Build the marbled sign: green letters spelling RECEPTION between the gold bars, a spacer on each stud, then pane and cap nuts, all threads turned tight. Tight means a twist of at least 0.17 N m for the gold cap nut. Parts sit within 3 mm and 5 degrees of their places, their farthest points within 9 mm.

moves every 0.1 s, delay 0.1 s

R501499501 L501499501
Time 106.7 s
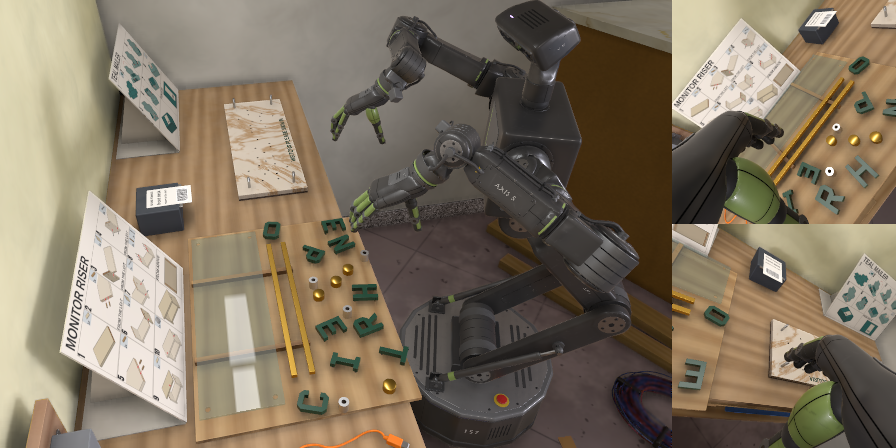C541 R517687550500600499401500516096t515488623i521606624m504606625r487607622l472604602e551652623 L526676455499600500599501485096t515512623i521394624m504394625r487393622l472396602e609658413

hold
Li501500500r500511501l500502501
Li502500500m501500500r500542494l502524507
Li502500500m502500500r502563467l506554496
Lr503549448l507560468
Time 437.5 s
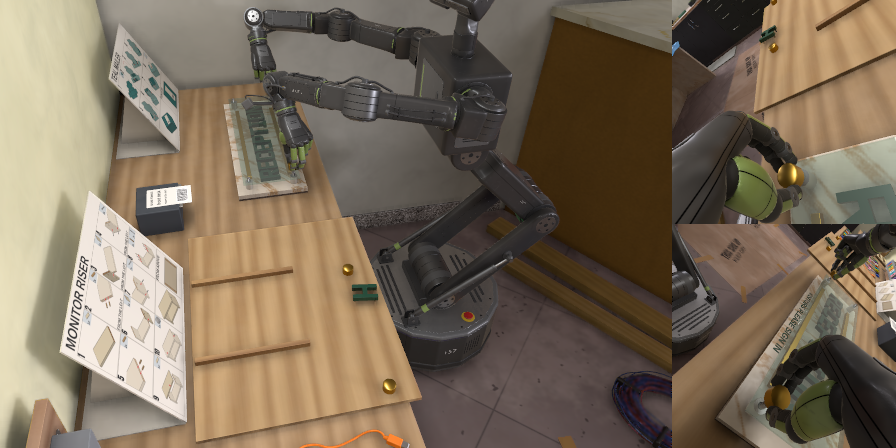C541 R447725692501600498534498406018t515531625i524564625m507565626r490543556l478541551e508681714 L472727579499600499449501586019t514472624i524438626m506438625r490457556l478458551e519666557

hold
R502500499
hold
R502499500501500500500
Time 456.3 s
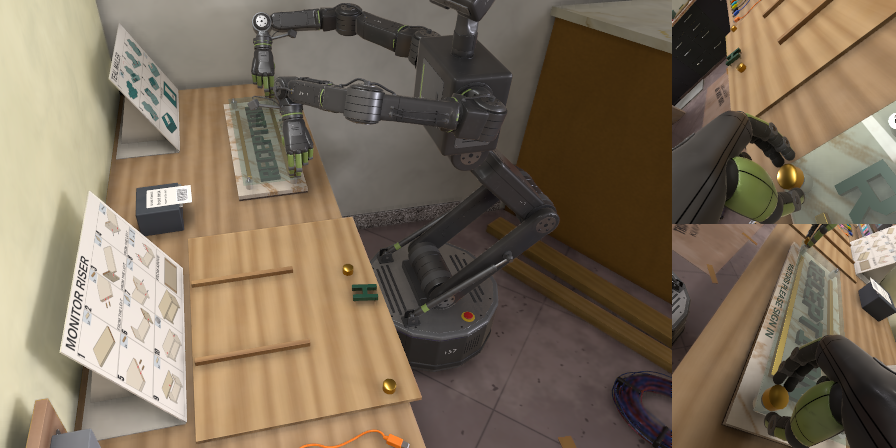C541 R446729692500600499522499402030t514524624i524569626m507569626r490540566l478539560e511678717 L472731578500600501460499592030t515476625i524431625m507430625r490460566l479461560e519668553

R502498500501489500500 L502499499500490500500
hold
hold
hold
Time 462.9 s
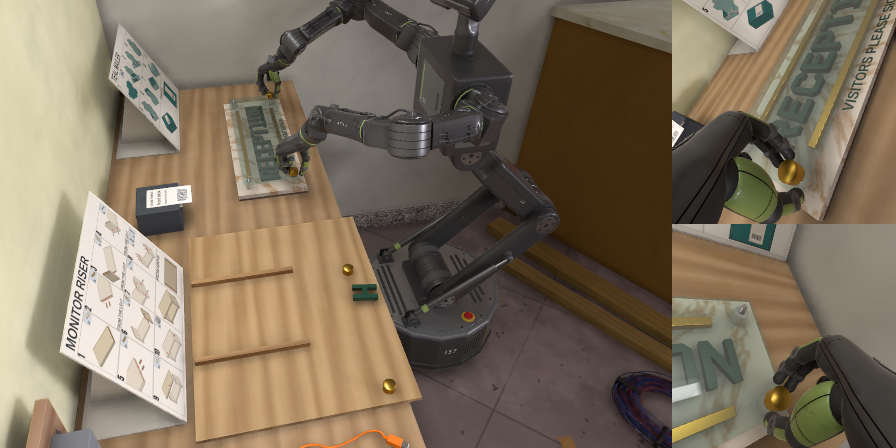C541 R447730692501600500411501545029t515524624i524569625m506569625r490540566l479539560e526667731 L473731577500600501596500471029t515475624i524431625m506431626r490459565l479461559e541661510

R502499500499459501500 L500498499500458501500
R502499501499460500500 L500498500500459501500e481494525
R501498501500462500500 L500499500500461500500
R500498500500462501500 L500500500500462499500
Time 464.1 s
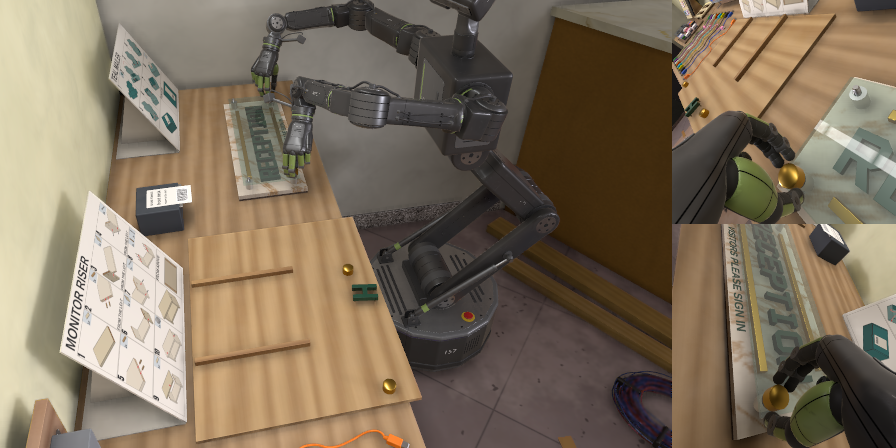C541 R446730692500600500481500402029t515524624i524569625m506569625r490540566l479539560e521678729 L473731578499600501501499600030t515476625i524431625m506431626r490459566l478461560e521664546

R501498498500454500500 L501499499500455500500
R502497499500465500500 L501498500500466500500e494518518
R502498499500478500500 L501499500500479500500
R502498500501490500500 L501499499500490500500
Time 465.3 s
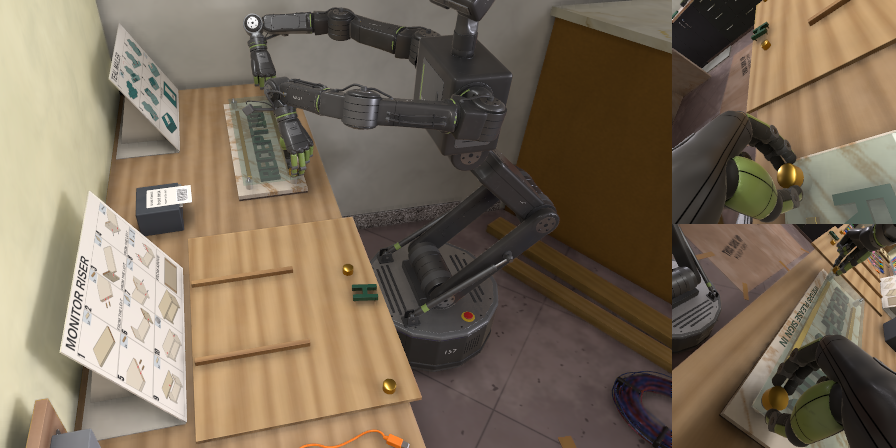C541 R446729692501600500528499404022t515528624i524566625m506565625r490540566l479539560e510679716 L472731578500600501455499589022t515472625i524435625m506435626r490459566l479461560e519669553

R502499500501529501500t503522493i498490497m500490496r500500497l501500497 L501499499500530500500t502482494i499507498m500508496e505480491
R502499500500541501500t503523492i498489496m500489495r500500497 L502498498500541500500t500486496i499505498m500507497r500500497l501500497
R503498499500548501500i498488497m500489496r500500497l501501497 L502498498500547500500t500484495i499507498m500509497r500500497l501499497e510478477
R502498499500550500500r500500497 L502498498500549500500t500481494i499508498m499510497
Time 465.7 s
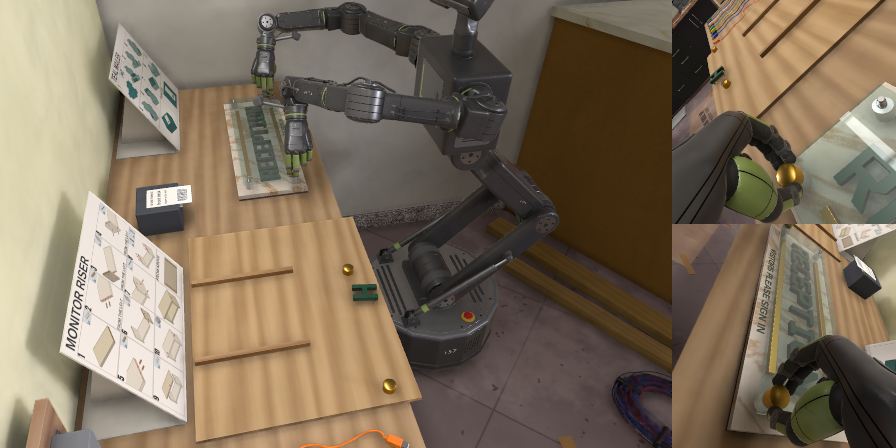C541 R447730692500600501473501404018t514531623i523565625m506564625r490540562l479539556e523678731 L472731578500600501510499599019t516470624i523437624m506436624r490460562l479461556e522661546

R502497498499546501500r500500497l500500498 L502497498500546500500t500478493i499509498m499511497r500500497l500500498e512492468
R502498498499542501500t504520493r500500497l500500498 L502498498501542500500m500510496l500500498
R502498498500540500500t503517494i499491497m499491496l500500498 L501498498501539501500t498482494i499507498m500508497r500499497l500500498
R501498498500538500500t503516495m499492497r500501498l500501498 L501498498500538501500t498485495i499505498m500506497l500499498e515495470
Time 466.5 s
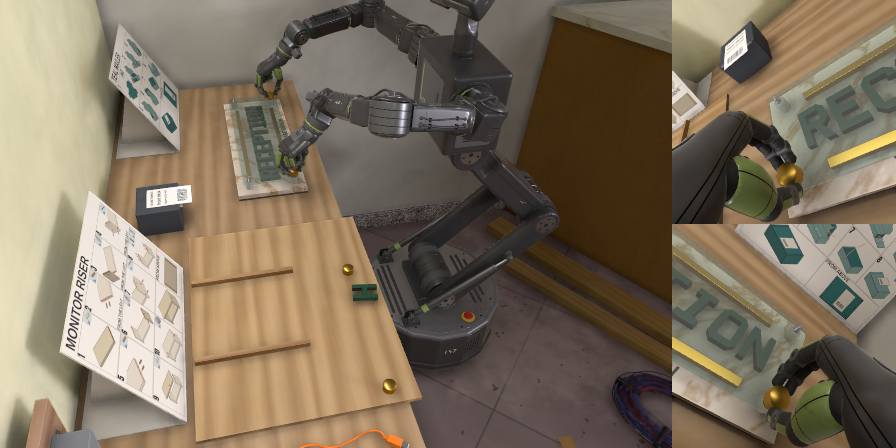C541 R447730692500600499400500495019t514530624i523565625m506563625r490541557l478541551e534677738 L473731578500600501598500522019t516470624i524437625m506436625r490458556l478459551e535658519

R500498498501542500500 L501498498501542501500i499505499r500499499l500499500e518505475
R500498498501543500500 L501498498501542500500t498488497
R500498498501540500500t504514496r500501499 L500498497501538500500t498489497
R500498499501535499500 L500498497501534500500t498490497
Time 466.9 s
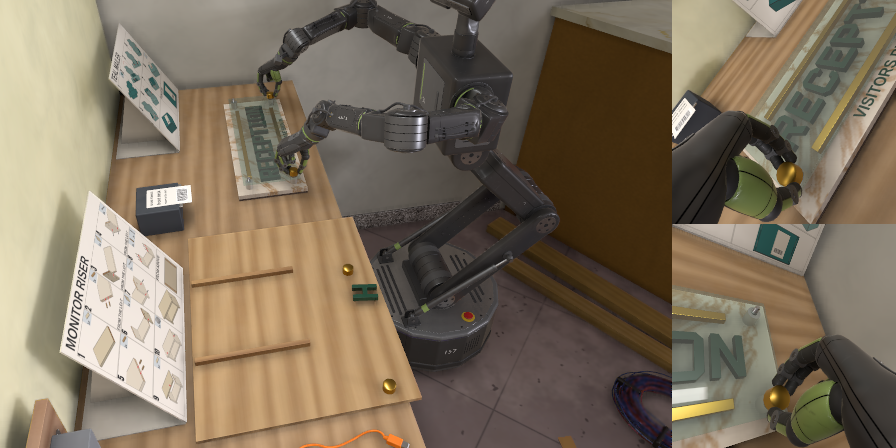C541 R447730692500600499416500554019t514530624i523565625m506563625r490542556l478542551e525675732 L473731578500600501592500462019t515469624i524436625m507435625r490457556l478458551e542660510

R500497499501532499500 L500498498501532501500t498492497i499504498m499506498
R500498499501532499500e477494477 L499498499501532501500
R500498499501534500500 L499498498501533500500t498493498i499503499m500506498e497533495
R500497499501535500500 L499498498501534500500t499488497i499505499m500508498
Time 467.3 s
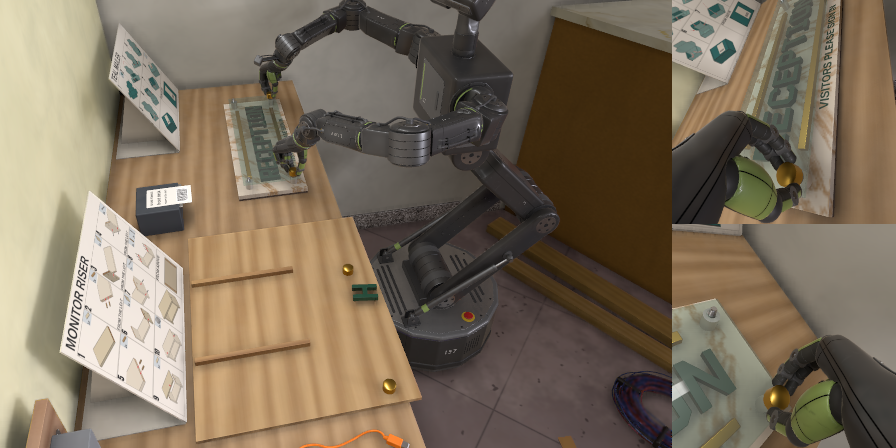C541 R447730692500600499451501587019t515530624i523565625m506563625r490543556l478542551e516674723 L472731577500600500564501423020t515470624i524436625m506435625r490457556l478458551e542669507

R499498499501537499500e477497470 L499498498501537500500t500483495i499508498m500510496
R499498499501542499500 L499497498500542500500
R500498499501547499500e478491463 L499497498500546501500t499485496
R500499499500550499500e479485459 L499497499501550501500t498486496i499507498m500509497
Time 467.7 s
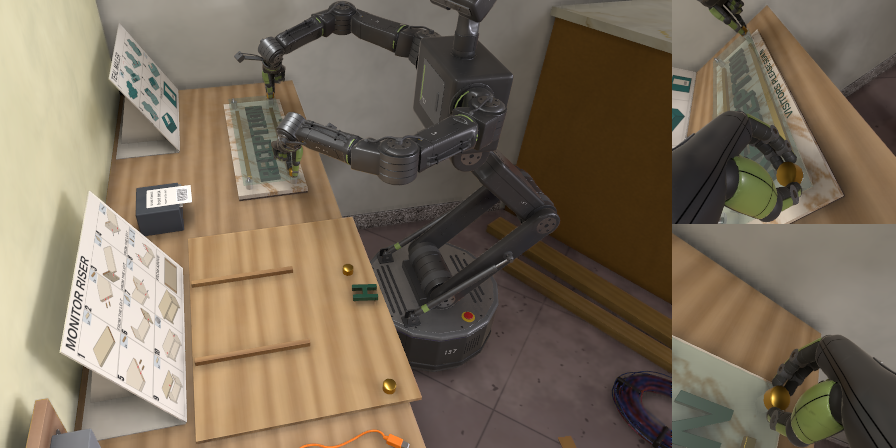C541 R447730692500600499510501599019t514530624i523564625m506563625r490543556l478542551e506672710 L472731577499600500507500400018t515469624i524437625m506435625r490457556l478458551e535680513

R500498500501551499500e481491458 L499497499501550500500t498488496
R500497500501550499500t505515496r500501500e483499459 L499497499500549500500t498489497i499506499m500507498
R500497500500543499500 L499497500500543500500t498491498i499505499m499506498
R501498500500531500500e491504475 L500497500500530500500t498493498
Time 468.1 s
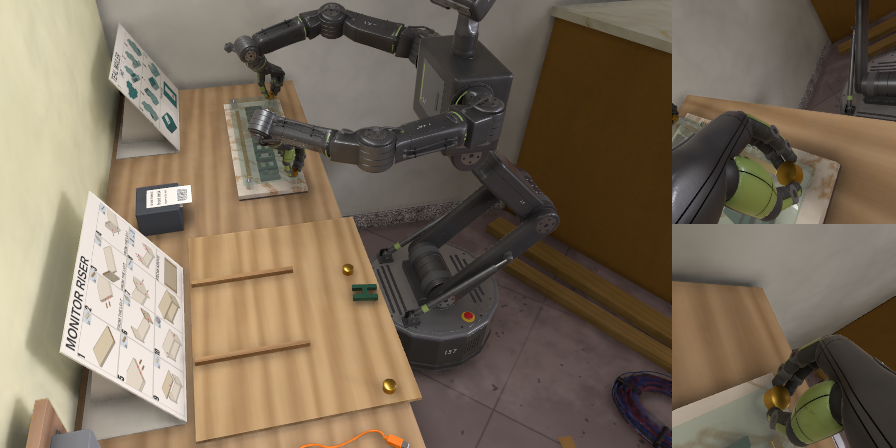C541 R446730691500600500573500569019t515531624i523565625m506564625r490543556l478542551e499671695 L472732577499600501440500420019t515469624i524436626m507434626r490457556l478458551e524681532

R501498500500519500500 L501497500500518500500t497495498i499504498m500506498
R501497500 Lt497496499i499503499m500505499
L500497500500502499500t498496499m500504498r500500501
Lt499493498i499505499m500507497l501500501
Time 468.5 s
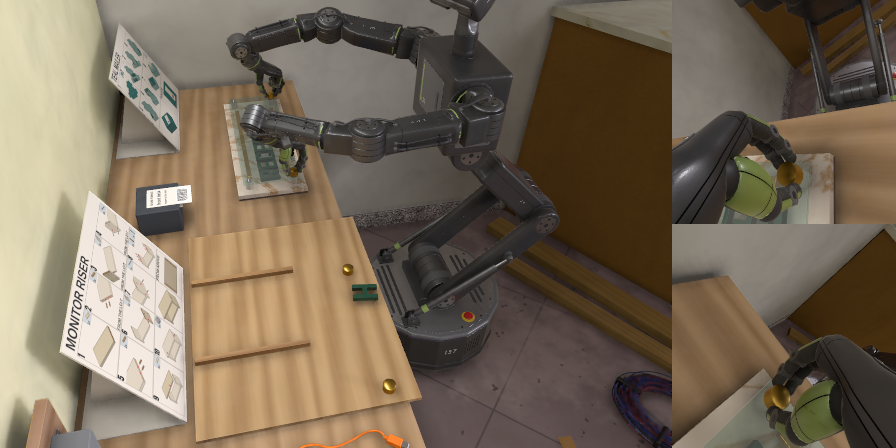C541 R446730691500600500583500556019t515531624i523565625m506564625r490543556l478542551e498671692 L472731577500600502428501431020t514470624i524435625m507434626r490457556l478458551e522681538

hold
Rt502508498i500495499m500496499 L501497500500499500500t499496499i500503499m500505499l500501500
R501497501500499500500t500501500i500499500m500499500 L501497500500498500500t499500500i500501500m500501500r500500499l500500499
R501497500500495500500t500498500i500502500m500502500 L501497500500494500500t500502500i500498500m500498500
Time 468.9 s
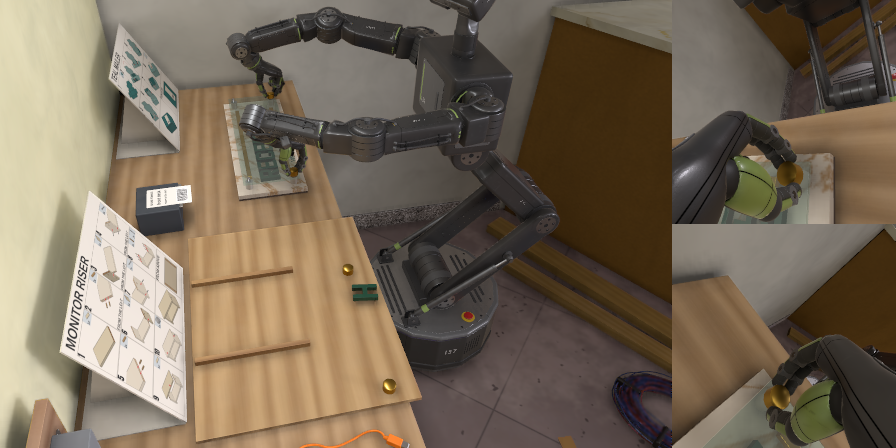C541 R446730691500600500583500556020t515530624i524565625m506564625r490543556l478542551e498671692 L472731577500600501428501430021t514470624i524435625m507434626r490457557l478459551e522681538

R501498500500489499500t500497500i500504500m500504500e502493500 L501498500500488500500t500504500i500496500m500496500
R501498500500479499500t501497500 L501499500500479500500t500504500i500496500m500496500
R502498499500466500500i500501500 L502499499500466500500
R503498498499456500500 L503499498500456500500t500502500i500499500r500501502l500501502e523498455
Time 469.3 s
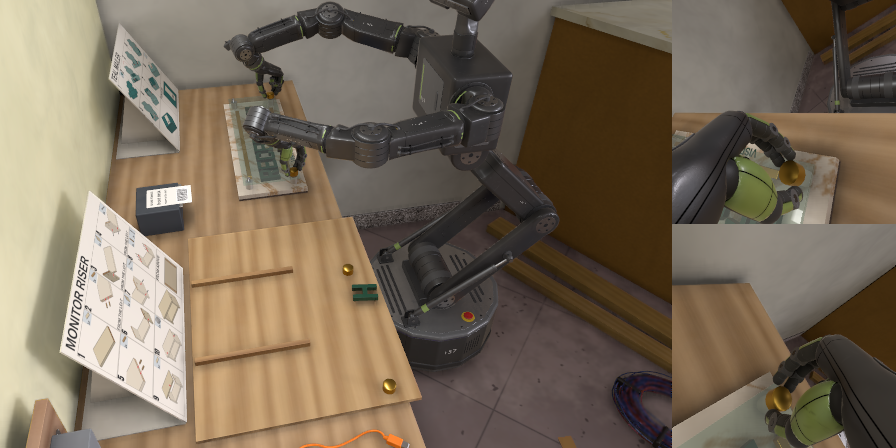C541 R446730692500600500561500579027t515527624i524569625m506568625r490543556l478542551e501666696 L472731577499600500454500411029t514474624i524431626m507429626r490457556l478458551e526682528

R503497498499451500500t500499500r500499502l500499501 L503499498501451500500m499501499r500501504l501502505
R502498499500450500500t500499500m500501500r500500504l500499504e517485528 L502499499501450500500t501501500l500501504e528491462
R502499499500451500500t500498500r500499504l500499503e519495532 L502499500501450499500r500501506
R502499499500453500500i500501500r500497504l501499505e520508537 L502499500501452500500m500501500l500500502e523475478
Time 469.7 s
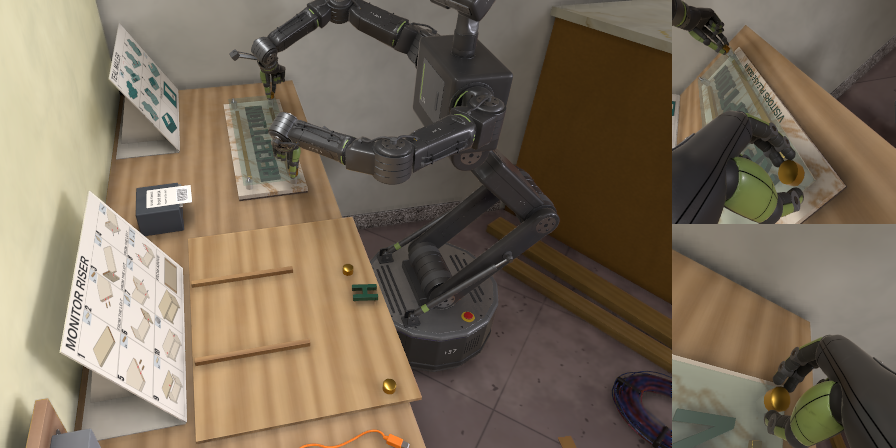C541 R446730692500600500490500600028t515525624i524568625m506569625r490543560l478540554e509660710 L472731576500600500527500404030t515475624i524430626m506430626r490459561l478460555e538677510

R501499499499460500500r500498504l500500503 L501500500501459500500r500501505
R501499500499466500500r500499505l500500503 L501499501501465500500r500500502e509472496
R501499500500468501500 L501500500500467500500r500500502l500500502
R501499500500469501500 L501499499500468500500
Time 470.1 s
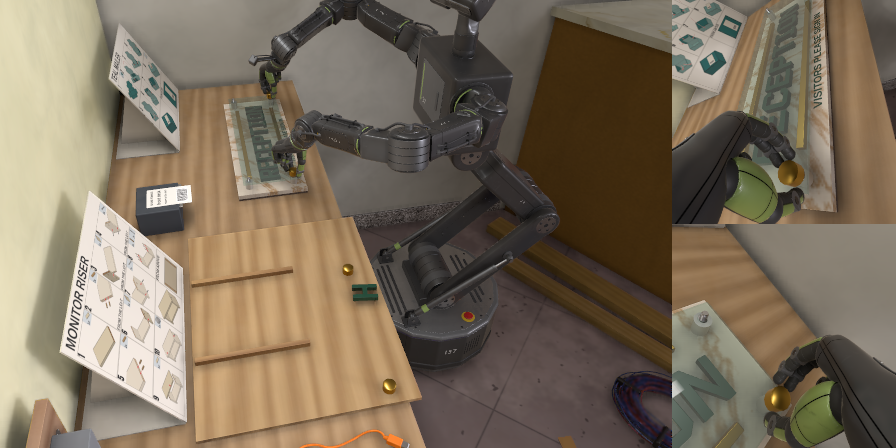C541 R446730692500600500439500579030t515525624i524569625m506569625r490540565l478540558e518663723 L472731577499600500574501432030t515475624i524430626m506431626r490460565l478460557e543665507

R501498500500470500500r500500501l501500501 L502499500500468499500e498488506
R501498500500469500500e520515522 L501499500500468499500l501500501
R502499500500466500500l501499501 L500499499500465500500l501501501
R502499500499461500500 L500498500500460501500
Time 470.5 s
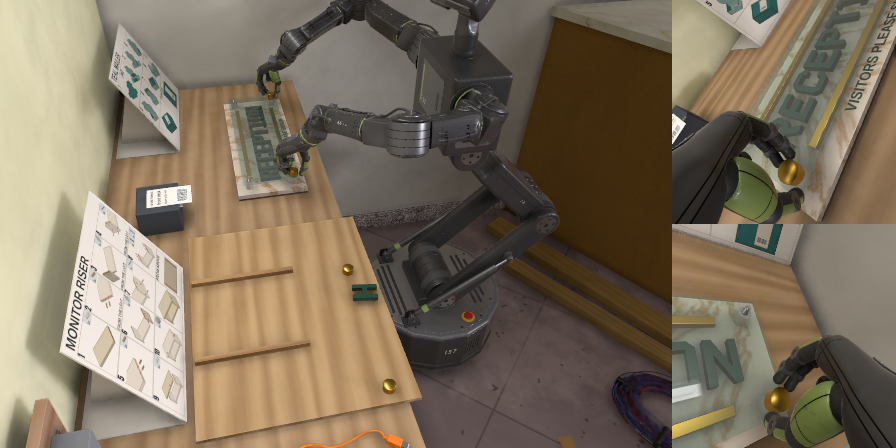C541 R447730692501600500409501541030t515524624i524569625m506569625r490540566l479540559e527669732 L473731577500600501597500475030t515475624i524430626m506431626r490460566l479460559e541660511

R501498500499459501500 L500498500500458501500
R501499501500460501500 L500499500500459500500
R501499500500462501500 L501499500500461500500
R501499500500462500500 L501499499500462500500e481497530
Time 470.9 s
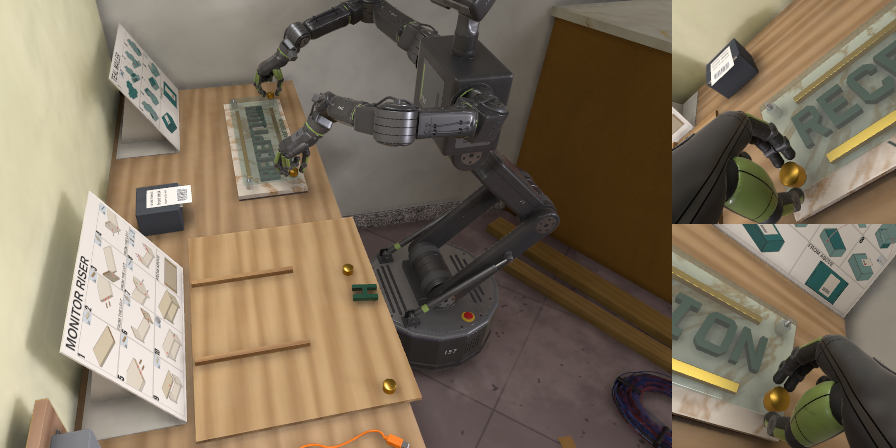C541 R447730692500600500402500482030t515524624i524569625m506569625r490540566l479539559e534673738 L472731577499600501594500535030t515475624i524430626m506431626r490460566l479461559e533659521

R501498500500463500500 L501499499500463500500
R501498500500463501500 L501499500500463500500
R501498499500462501500e489508494 L501500500500462499500e484505532
R501498499500460500500e483512490 L501499499500460499500
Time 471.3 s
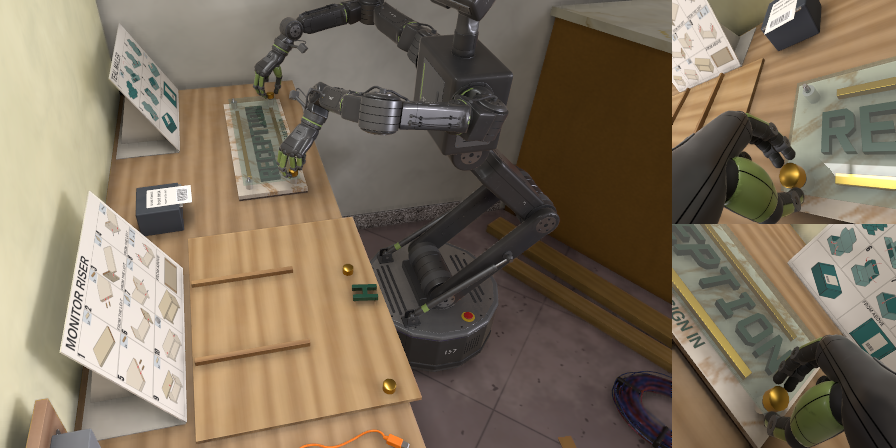C541 R446730692500600500426500432030t515524624i524569625m506569625r490540566l479539559e533675737 L472731578500600501560499580030t515476624i524430626m506431626r490460566l479461559e526660534

R501499499500457500500 L501499499500458500500
R501499499500453500500 L501499500500454500500
R501498498500450501500 L501500500500451500500e488515533
R501498498500451501500 L501500499500452500500e491508533
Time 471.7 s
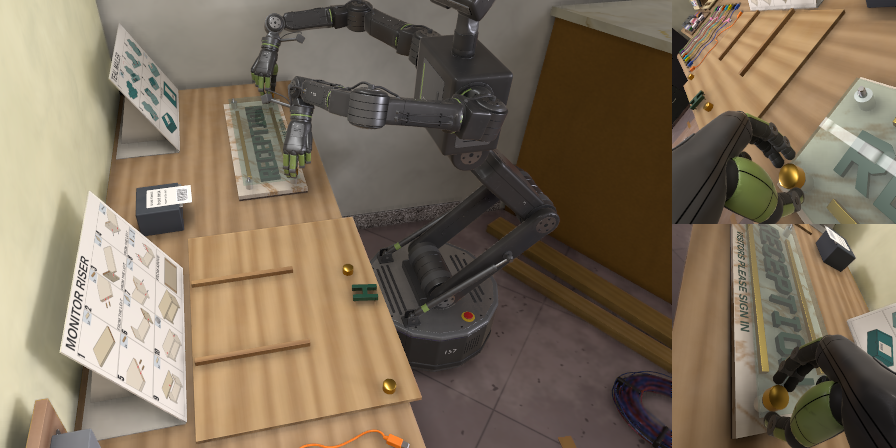C541 R446730692500600500486500401030t515524624i524569625m506569625r490540566l479539559e520678728 L473731578500600501495498600030t515476624i524430626m506431626r490460566l479461559e521665547

R501498499500457500500 L501499499500459500500
R502498499500469500500 L501498499500470500500e495517515
R502498499501482500500 L501499499500482500500
R502498500501492500500
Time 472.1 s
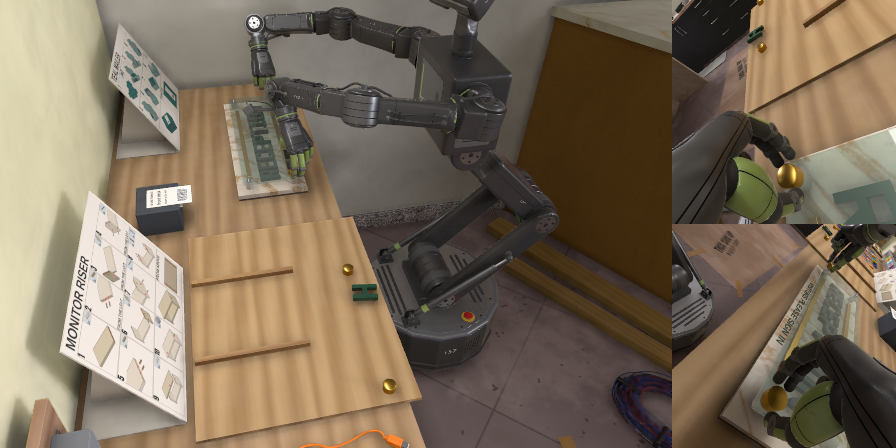C541 R446730692500600499534499406030t515524624i524569625m506569625r490540566l479539559e509679715 L473732577500600501449499586030t515476624i524430626m506431626r490460566l479461559e519670554

R502498500501498500500
hold
hold
R501499499500502500500t500504500i500495500m500495500 L501499499500501500500t500495500i499506500m500506500
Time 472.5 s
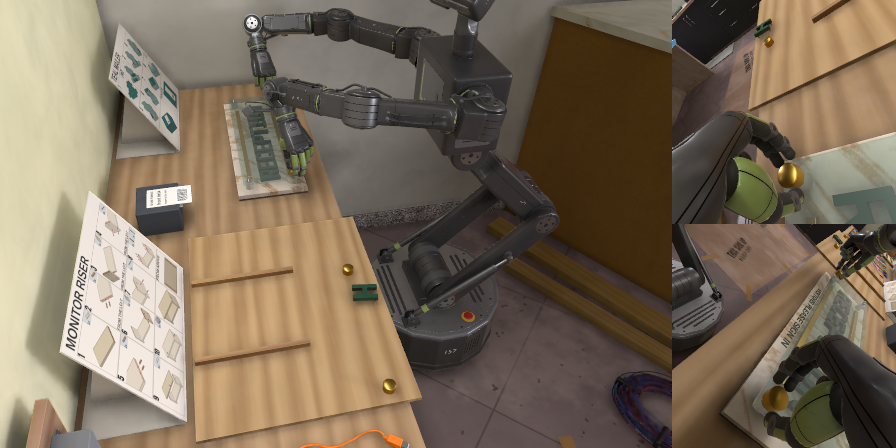C541 R446730692500600500536499407030t515524624i524569625m506569625r490540566l479539559e508679714 L473731578500600501449499586030t515476624i524430626m506431626r490460566l479461559e519670554

R502499500500504500500 L501499499500504500500
R503499500500509500500t500504500i500495500m500495500 L501498499500510500500t500495500
R503499500501517500500t500499500i500499500m500499500 L501498499500517501500t500498499i500501499m500501499
R502499500501530500500t500504499i500498499m500498499r500500499 L501498499500529501500t500493498i500502499m500503498r500500498l500500499e504482491
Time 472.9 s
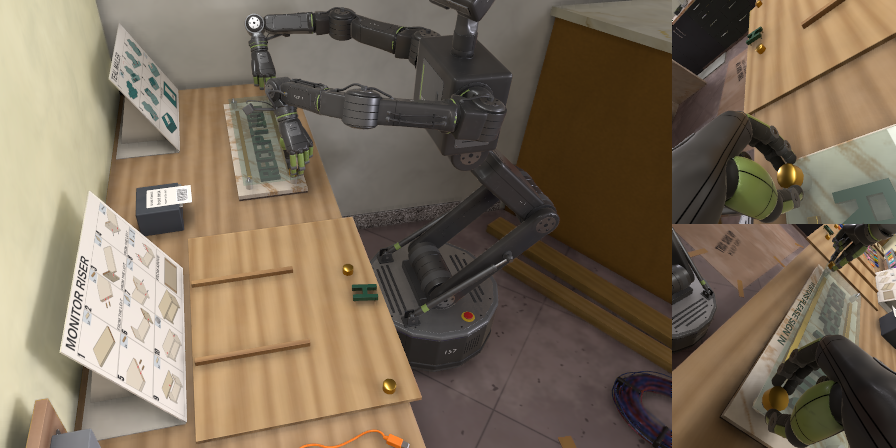C541 R447730692501600500522500402023t515527624i524565626m506565626r490540566l479539559e512679719 L472731578500600501462499592022t515473625i523436625m506435626r490460566l479461559e519668552

R502499500500542501500t501509498i499496499m500496498r500500497l500500497 L502499499500541500500t501489497i500504499m500504498r500500497l500500497
R502499500500548501500t501511498i499495499m500495498 L502499499500547500500l501500497e510478477
R502498499500550500500t501509498r500500497l501500497 L502499498500549500500t500488497i499504499m500506498r500500497
R502498499500547500500t501509498i499493498m500493498r500500497l501501498 L502498498500546500500i499505499r500500497l501499498e512491468
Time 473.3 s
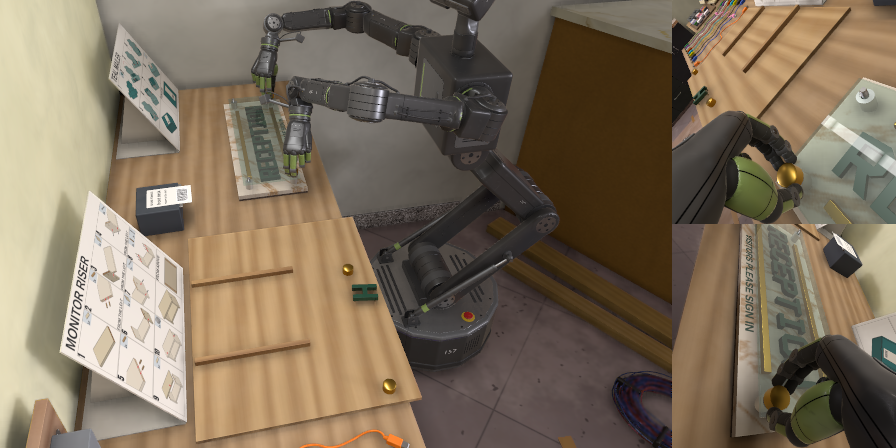C541 R447730692501600501455501410020t514530624i524565625m506565625r490540563l479539556e527679734 L472731578500600501529499596020t516472624i524437625m506436625r490460563l479461556e523659543

R501498499500542501500r500500497l501501498 L501498498500542500500r500500497l500500498
R501499499500540501500i499494498r500500497l500500498 L501499498500539500500m500505498r500500497l500500498
R502499499500539501500r500500497l500500498 L501498498500538501500r500500497l500500498
R502498499500538500500e505495503 L501498498501538500500e517497470
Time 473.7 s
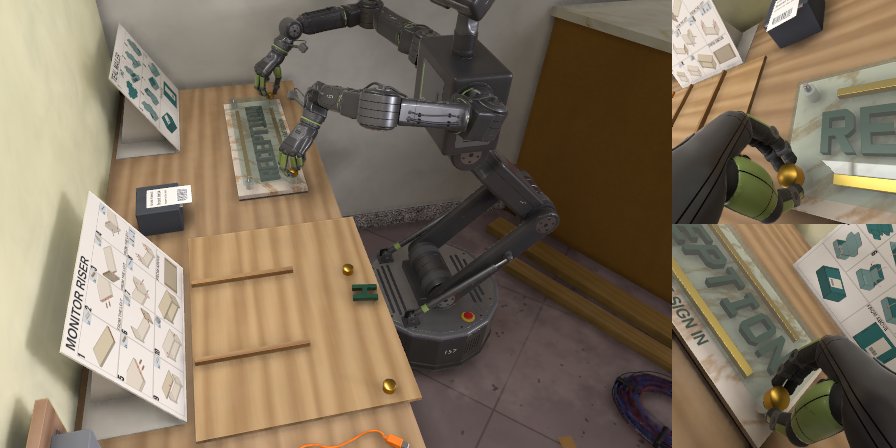C541 R447730692500600500412500453020t514529624i524564625m506564625r490540559l479540554e535678739 L472731578500600501579500562020t516472624i524437625m507437625r491460559l479460554e529658529

R501498499500539500500r500501498l500501498 L501499498501539500500r500499498l500499498
R501498498500540500500 L501499497500539501500
R501498498500542500500 L501498497500540501500e519504471
R501499499500542500500t502510498r500501499l500501499e480499487 L501499497501541500500t498489497r499499499l500499499
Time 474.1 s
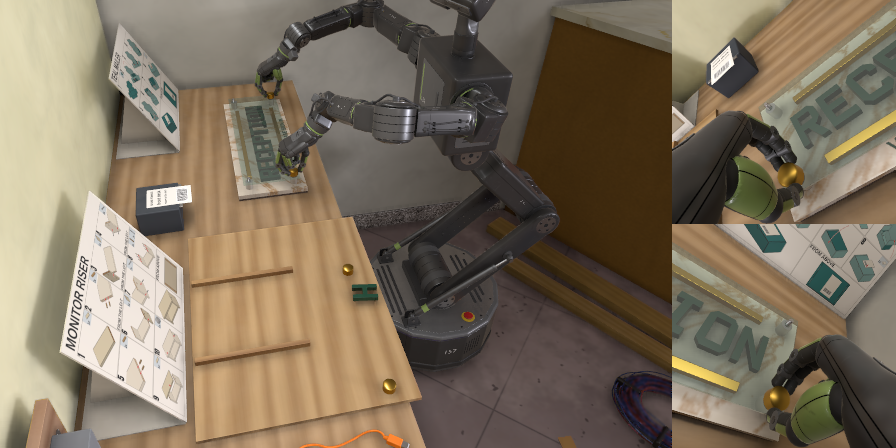C541 R447730692500600500401500511020t514529624i524564625m506564625r490541558l479541552e532676737 L472731578500600500600500506020t516471624i524437625m507436625r491459558l479459552e537659516

R501499499501542500500 L501499497501542500500
R501498499501540500500 L501499497501539500500
R501498499500535500500t502510497i499495499r499501499 L500499498501534500500t499491498i499506498r500499499
R501498499500532499500 L499498498501531500500
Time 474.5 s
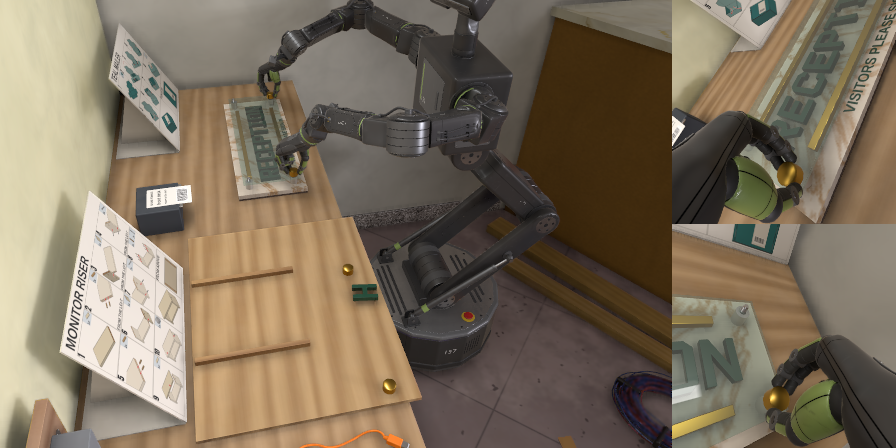C541 R447730692499600500423500564020t515529624i524564625m506564625r490542557l478542551e522676730 L473731577500600501587500450020t516470624i524436625m507436625r490458557l478459551e542662509

R501499499500532499500e477494477 L499498498501531501500
R501499498501533500500 L500498498501533501500e498531495
R501498499501534500500e479496475 L500498498501534500500
R501498499500537499500 L499498498501537500500
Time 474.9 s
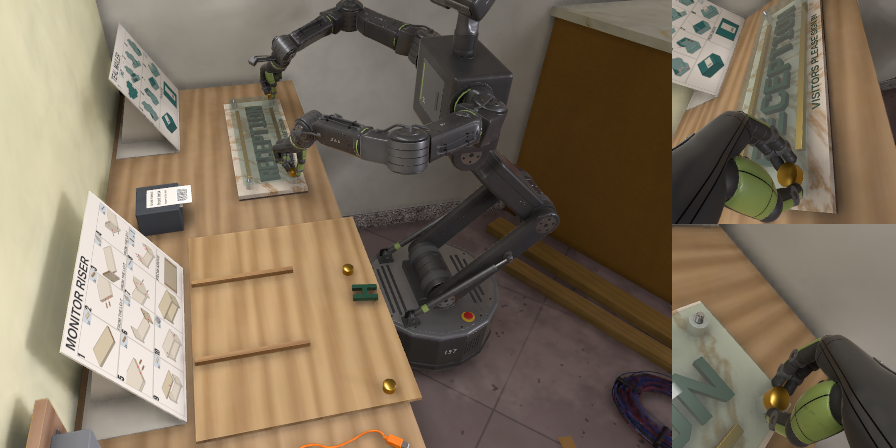C541 R447730692500600500463500593020t515529624i524564625m506564625r490542556l478542551e513674720 L472731577499600501553501415020t516471624i524436625m507436625r490458556l478459551e541672507

R500499499500542499500e479497469 L499498498500542500500
R501499499500546500500e478491464 L499498498501546500500
R501499499501548500500e480487461 L499498499501549500500
R501499499501549500500e483490461 L499498499501550500500
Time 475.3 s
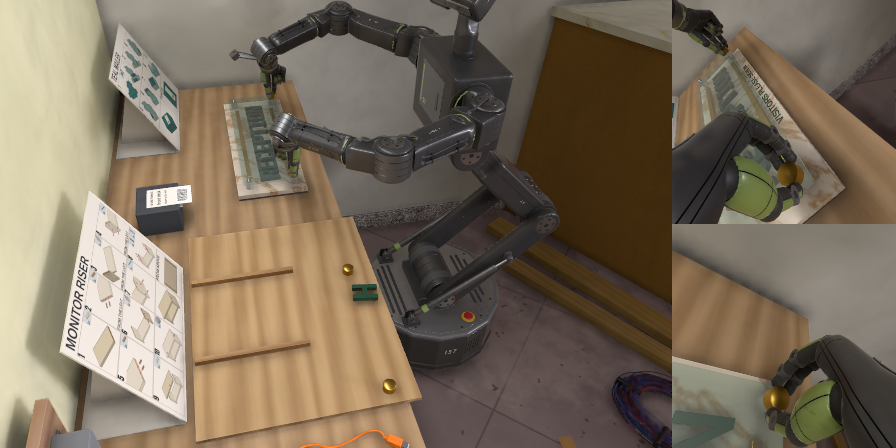C541 R447730692500600500530500595020t516529624i524564625m506564625r490542556l478542551e504670706 L472732577499600500488500401020t516470624i524436625m507436625r490458556l478459551e532680518

R500498500500549500500e486498463 L499498499500549500500t498492498m499505498r500499499
R500498500500542500500 L500497499500543500500
R501499500500530500500e492505476 L500497499500530500500
R501498500500518500500 L500497500500518500500i499508498m500506498
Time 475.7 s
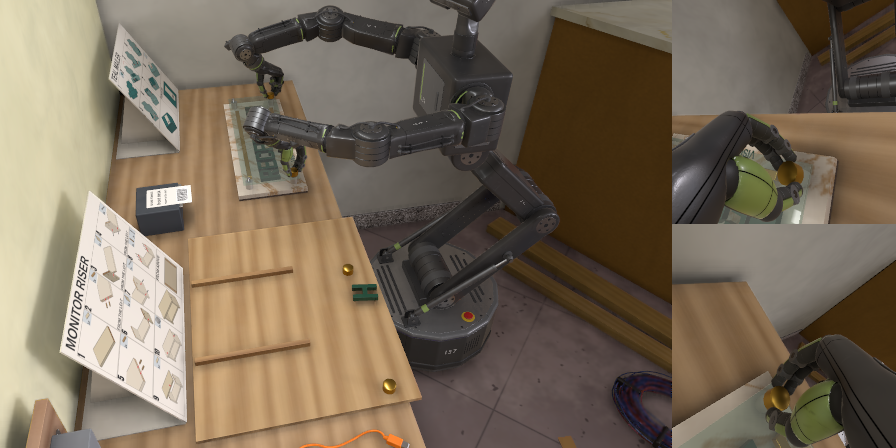C541 R447730692501600500579500561020t515529624i524564625m506564625r490542556l478542551e499671693 L472732577499600501433500426020t516470624i524435625m506435625r490457556l478459551e523681536

L501497499500508500500
hold
R502498499500500501500
hold
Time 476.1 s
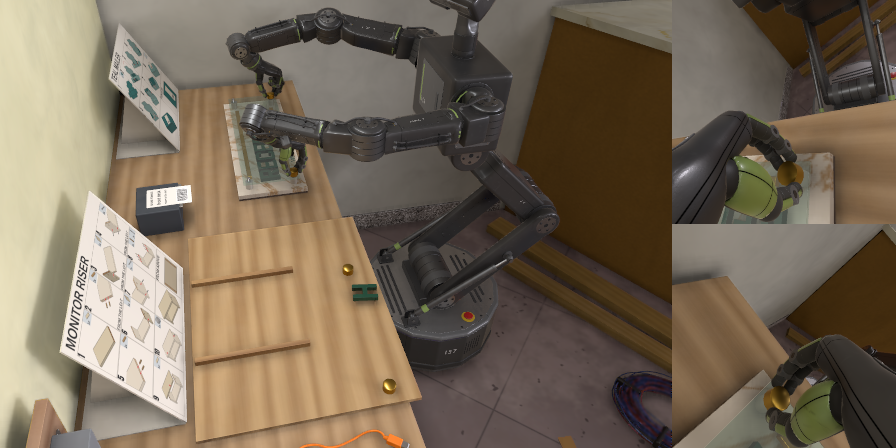C541 R447730692500600500583500555020t515529624i524564625m506564626r490542556l478542551e498671691 L472732577499600501427500431020t516470624i524435625m506435626r490457556l478459551e522681538

R501498499500500500500
Lt498494498i499507498
hold
Rt500506498i500497499m500496498 Lt499496499i499504499m500503499
R501498500500498500500t500501500i500499500m500499500 L500498499501498500500t500499500i500501500m500501500
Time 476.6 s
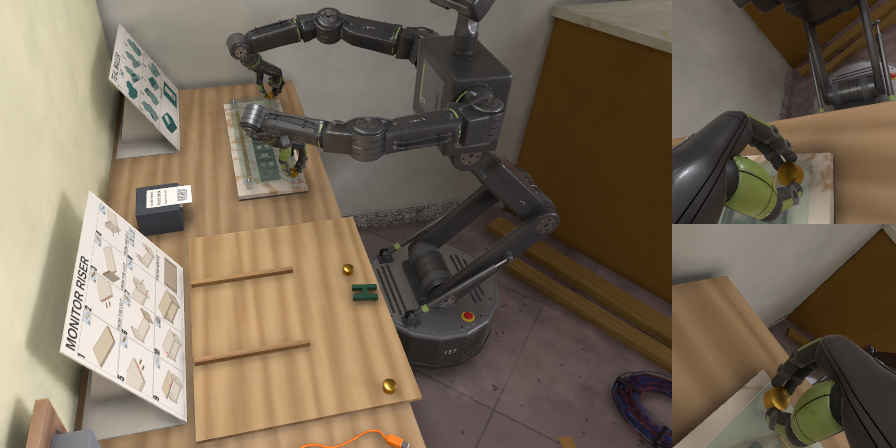C541 R447730692500600500583500555020t515529624i524564625m506564626r490542556l478542551e498671691 L472732577499600501427500431020t515470624i524435625m506435626r490457556l478459551e522681538

R501498499500494500500t500498500i500502500m500502500 L501498499501494500500t500502500i500498500m500498500
R501498499500489500500t500496500i500504500m500504500e502492502 L501498499500488499500t500504500i500497500m500496500
R501499499500480501500 L501498499500479499500t500504500i500496500
R502499500500466501500t500498500 L502499500500466500500e516501464
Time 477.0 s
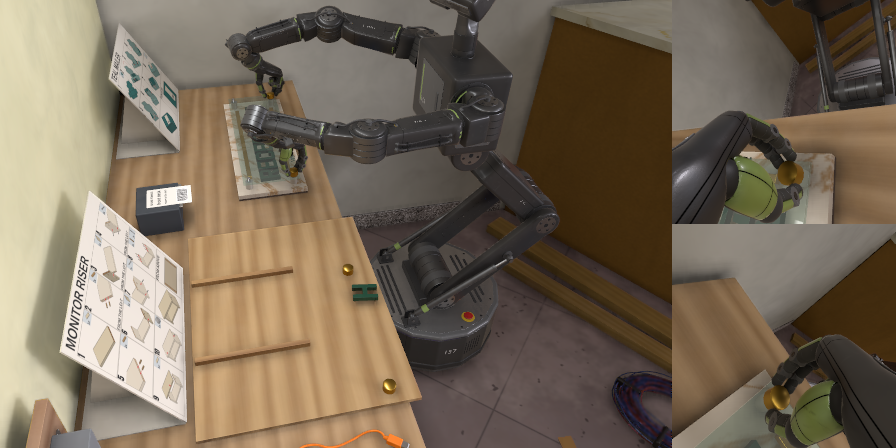C541 R446730691500600500576500566026t515526624i524568625m506568626r490542556l478542551e499668694 L472731577499600501437500422026t515473624i525432626m506431626r490457556l478459551e524681532

R503499500500456500500 L503499499501456500500
R503497499500452500500m500501500r500499502l500499501 L503498499501450500500r500502504l500500502e527497454
R502498499500450500500r500498506l501498505 L502499499501449499500t500501500i499500499m500500499l500501503
R502499499499450500500i500501500l500499504 L502499500501449499500r500502507l501502506e527484468
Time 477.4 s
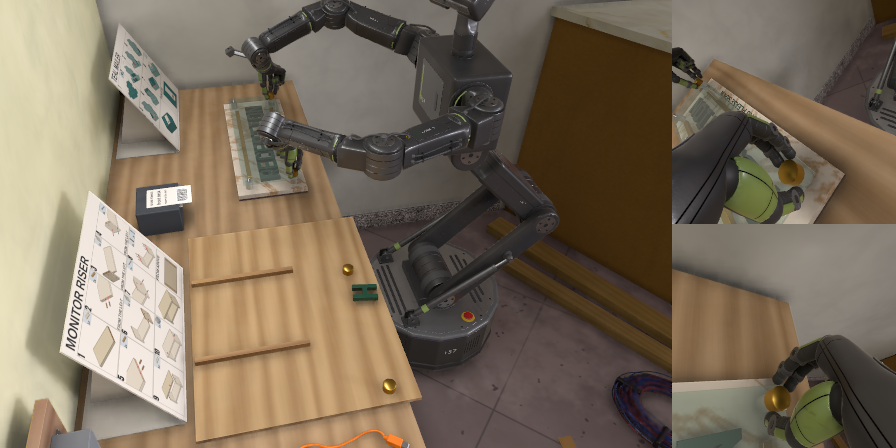C541 R446730692500600500519500598029t515525624i524568625m506569626r490541557l478541552e506661706 L472731576499600500499500400029t515475624i525430626m506430626r490458558l478459552e535680513

R501500499499453500500l500499503e520504535 L502500500501452500500i499501500l500501504e522474478
R501499499500460500500r500500502l500500502e519512533 L502499500501459500500r500500504l500500502
R501499500500466500500r500500502 L501498501501465500500r500500502l500500502
R501499500500468500500r500500502l501500502 L501499500500467500500r500500502
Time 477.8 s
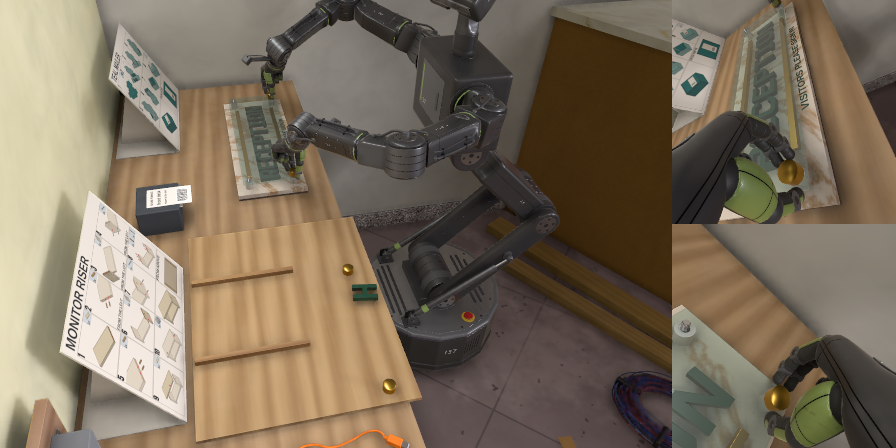C541 R447730692500600500454500589029t515525624i524569625m506569626r490540563l478540556e515664720 L472731577500600501560501420030t515475624i523431625m506430625r490459564l478460557e542668507

R501498499499469501500r500500502 L501499499500468500500r500500502
R501498500499470501500r500500502l500500502 L501499500500469500500l500500501e498487506
R501499500500469500500r500500502 L501499500500468500500
R501499500500466500500l500500501 L501499499500464500500l501500501
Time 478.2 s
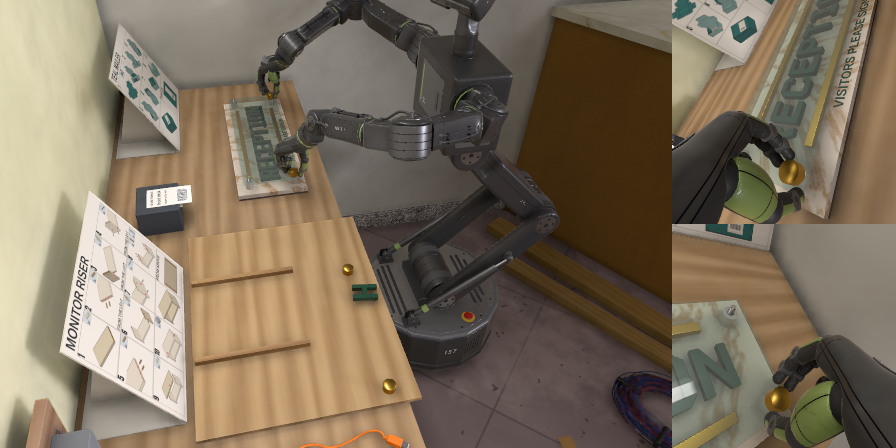C541 R446730692500600500419500558029t515525624i524569625m506569626r490540565l478540558e524667730 L473731577500600501590501456030t515475624i523431626m506430625r490460566l478460559e542661509

R501498500499461501500 L500499499500460500500
R502499500499459501500l501499501 L500499500500459500500
R502499500500460501500 L500499501500459500500
R501499500500462500500 L501499500500461500500e480497529
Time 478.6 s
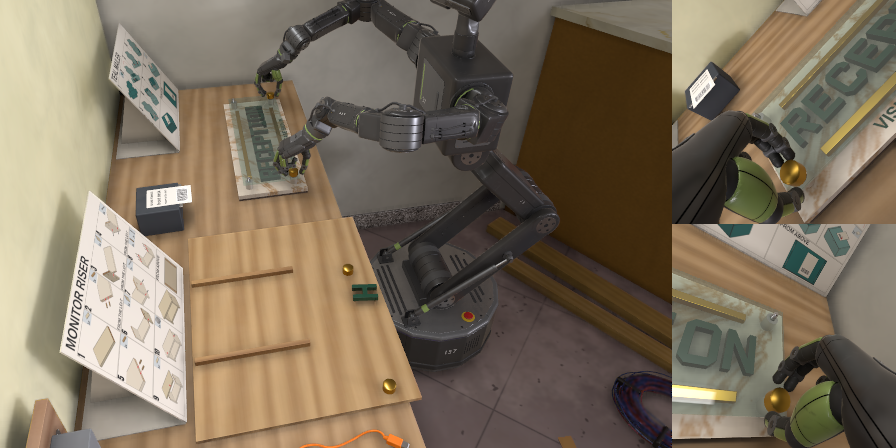C541 R447730692500600500400500504029t515525624i524569625m506569626r490540566l479539560e533672737 L473731577500600501599500513030t515475624i523431626m506430625r490459566l479460559e535660518

R501498500500463500500 L501499499500462500500
R501498500500463501500 L501499499500463500500e482498532
R501499500500463501500 L501499500500463500500
R501498500500462501500e490510495 L501499500500462500500
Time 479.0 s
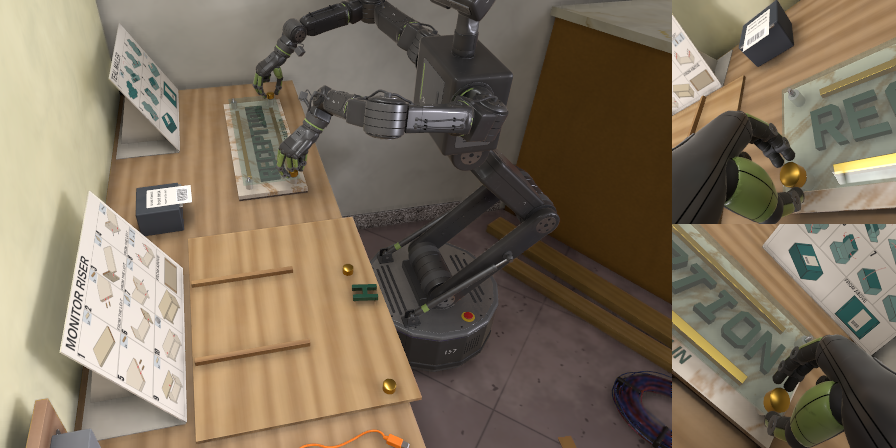C541 R447730692500600500413500450029t515525624i524569625m506569626r490540566l479539560e534674738 L473731577499600501576500565030t515475624i523431626m506430625r490459566l479460559e528659530

R501498500500460500500e482514490 L501499500500461500500
R501499499501457500500 L501500499500458500500
R501499498500453501500 L500499499500454500500
R501498498500450500500 L501499499500451499500e488513534
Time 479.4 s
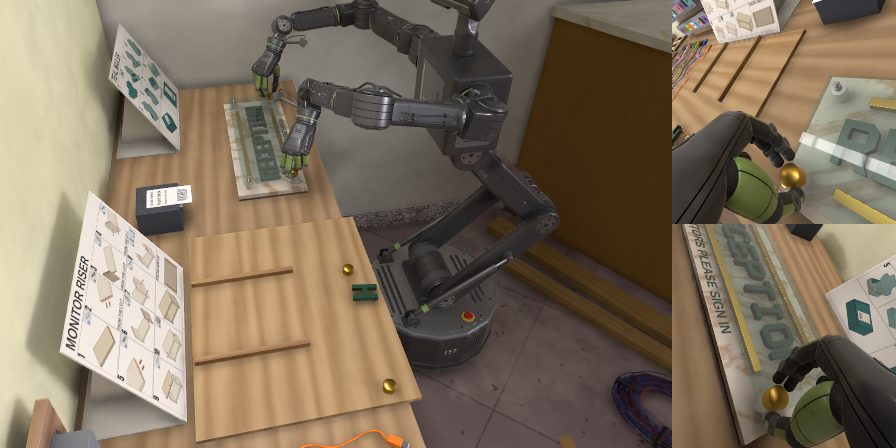C541 R446730692500600500459500409029t515525624i524569625m506569626r490540566l479539560e524678732 L473731578499600501523499597030t515475624i523431626m506430625r490459566l479460559e522664543

R501498499500451500500 L501499499500452499500e491508534
R501498499500457501500 L501499500500458500500
R502498499500469500500 L501499500500470501500e496516514
R502498499501482500500 L501499499500483501500
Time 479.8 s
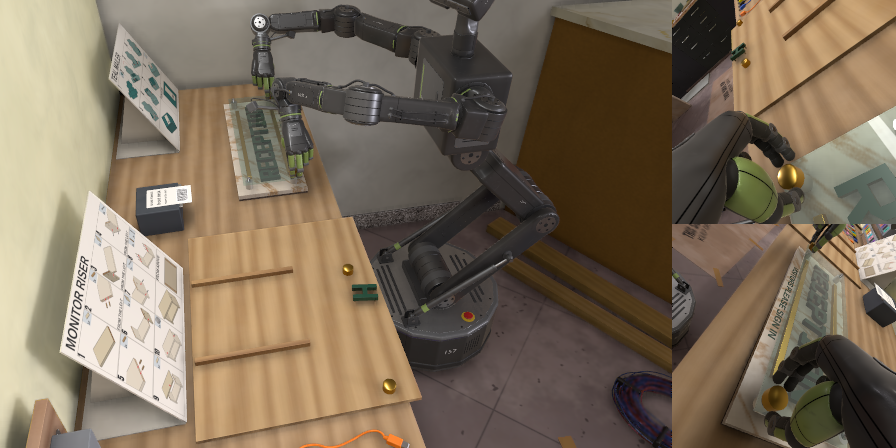C541 R446730692500600499525499403029t515525624i524569625m506569626r490540566l479539560e510679716 L473732578500600501458499591030t515476624i523431626m506430625r490459566l479460559e519669553

R502499500501492500500 L502499498500493500500
L502498499
hold
hold
